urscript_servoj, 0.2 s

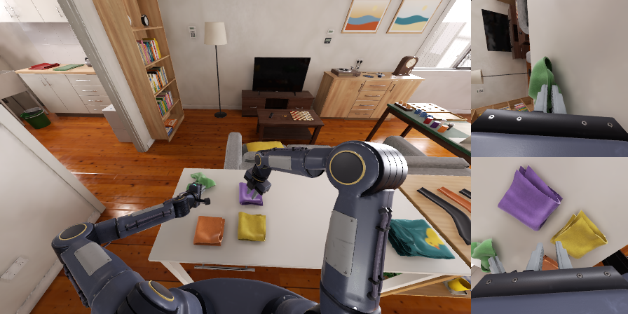R joints -21 41 -4 93 -8 50 71, 488 -45 989, 0 18 -98, -74 -66 -12, 22. L joints 62 80 63 113 -161 43 -16, 582 214 889, 83 -17 -53, -52 11 -85, 7. Torso joints 574. Base. Camera 57 6 1595, 75 4 -66, 5 -100 0
servoj([-0.3604, 0.7156, -0.0712, 1.6161, -0.1473, 0.8679, 1.2358]) # right
rq_move(203) # right
servoj([1.0829, 1.3993, 1.0975, 1.9792, -2.8166, 0.7557, -0.2820]) # left
rq_move(238) # left
set_torso([0.574])
set_base([0.000, 0.000, 0.0000])

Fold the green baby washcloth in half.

servoj([1.0577, 1.3516, 1.1037, 1.9895, -2.7421, 0.7770, -0.2830]) # left
rq_move(237) # left
set_base([0.000, 0.000, 0.0001])
